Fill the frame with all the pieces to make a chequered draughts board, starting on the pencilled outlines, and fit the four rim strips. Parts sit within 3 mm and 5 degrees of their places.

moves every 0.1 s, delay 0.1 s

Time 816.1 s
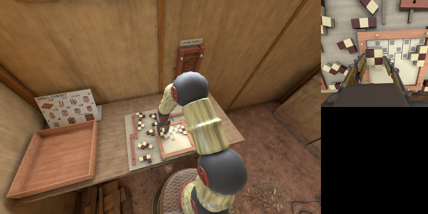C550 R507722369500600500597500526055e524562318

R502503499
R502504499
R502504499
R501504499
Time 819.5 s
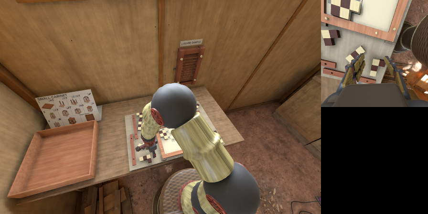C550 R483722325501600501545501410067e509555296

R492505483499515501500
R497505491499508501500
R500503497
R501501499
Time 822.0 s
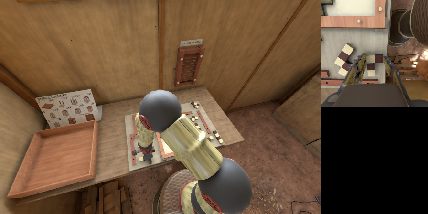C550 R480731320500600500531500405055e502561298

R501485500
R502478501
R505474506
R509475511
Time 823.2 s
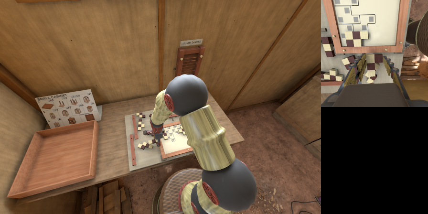C550 R500718353500600499528500404055e522557310

R531500551
R529500548501501499500
R524503539501501499500
R518506529
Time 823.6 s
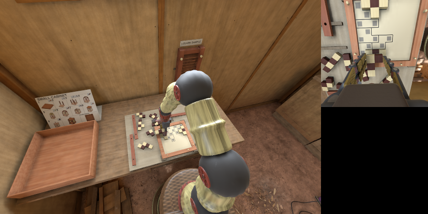C550 R511719373499600499526499404055e528562320

R511508517
R506507509
R502505502
hold
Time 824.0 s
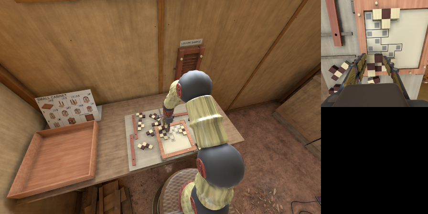C550 R515723380500600500526500403055e529565323

hold
R501499499
hold
hold
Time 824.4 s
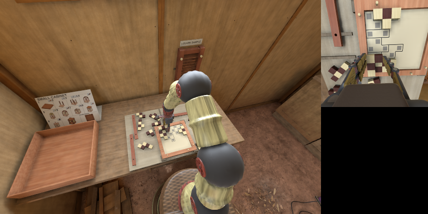C550 R515723380500600500526500403055e529566324

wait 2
R501500499500501500500
R501501499
R501503499
R501503499
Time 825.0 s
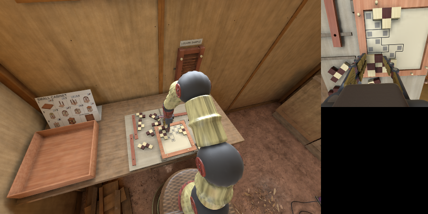C550 R515724380500600500525500403055e529566325

R501504499
R501504498
R501504498
R501504498
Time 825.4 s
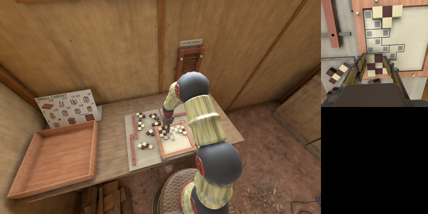C550 R515727379500600500525500403055e528568326

R500503499
R500503499
R500503499
R501502499
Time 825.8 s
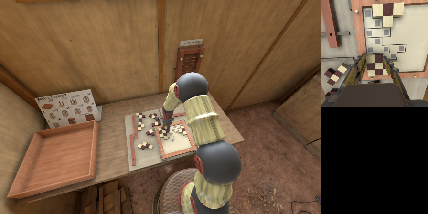C550 R515729380500600500525500403055e528569327

R501500499
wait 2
R501499499500500500510
R501499499500500500507
hold
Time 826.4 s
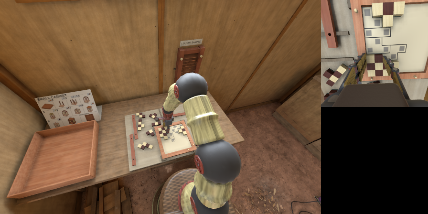C550 R515729380500600500525500403055e528569327

hold
hold
hold
R501497499
R501494499
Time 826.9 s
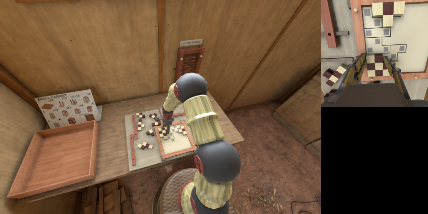C550 R515729379500600500525500403062e528569327

R500489499
R499483499
R492482497500498500500
R482485496500495500500
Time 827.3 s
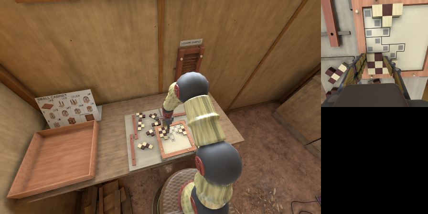C550 R514725379500600500525500403062e528566324

R472492494500492500505
R462496492500489500500
R457498491500488500500
R456499490500488501500
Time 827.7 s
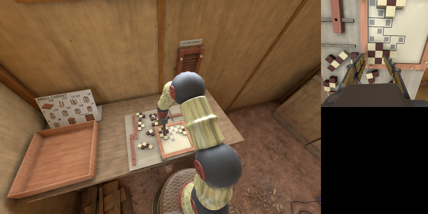C550 R501722377501600500537500407062e519565321

R460501491500489501500
R467503492500491501500
R477504495500494501500
R488505496500496501500
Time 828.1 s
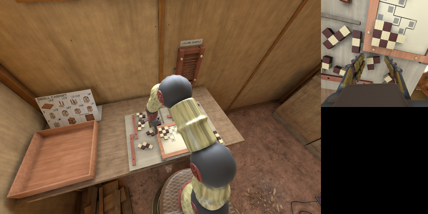C550 R485723374501600500550500414067e512567320

R496504498
R500501499
R501499499
hold
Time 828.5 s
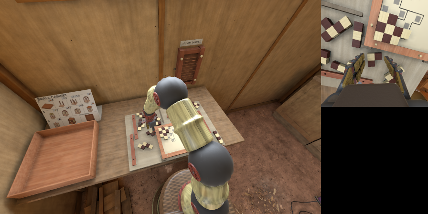C550 R483725373500600500552500415067e511568320

hold
hold
R501501500
R501504499
R501507499
